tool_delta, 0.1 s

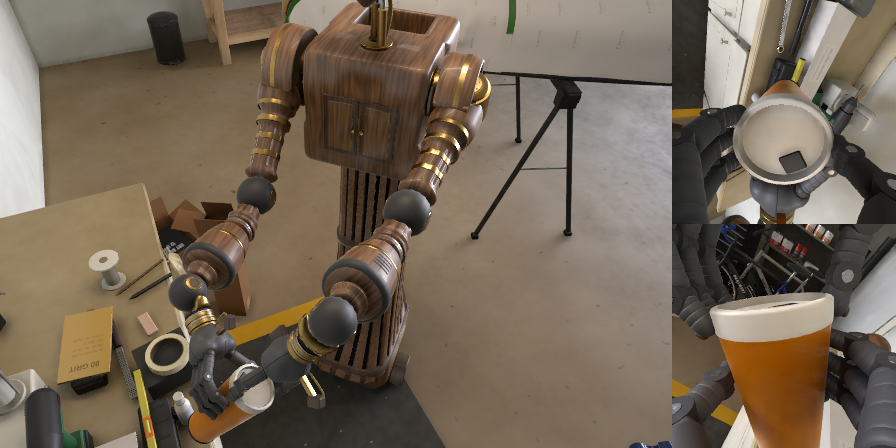R -181 884 430, 49 29 -82, -63 -53 -57, 71, tips 0 -48 144, 23 42 146, 0 41 147, -23 40 147. L -141 843 430, -60 79 -7, -63 -53 -57, 79, tips 0 48 144, 23 -41 146, 0 -48 146, -23 -44 146. Camera 1165, 0 70 71, 100 -1 0

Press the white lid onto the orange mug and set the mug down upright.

R496498500500499500485t500552483i500472494m500470494r500471494 L500497502500499499485t500473495i500515498m500515499r500515499
